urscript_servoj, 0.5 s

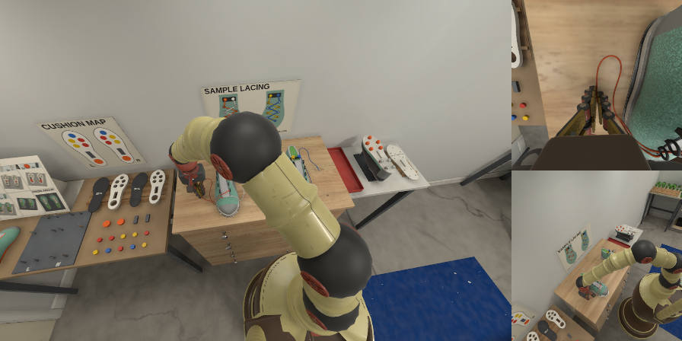R joints -38 19 30 87 0 44 34, 497 366 968, 0 0 -100, 6 -100 0, 2. Torso joints 252. Camera 45 191 1732, 57 -10 -82, -16 -99 1
servoj([-0.6562, 0.3261, 0.5164, 1.5184, 0.0056, 0.7761, 0.5961])
rq_move(251)
set_torso([0.252])

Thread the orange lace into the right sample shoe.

servoj([-0.6778, 0.2486, 0.4618, 1.5272, 0.0030, 0.9017, 0.6291])
rq_move(255)
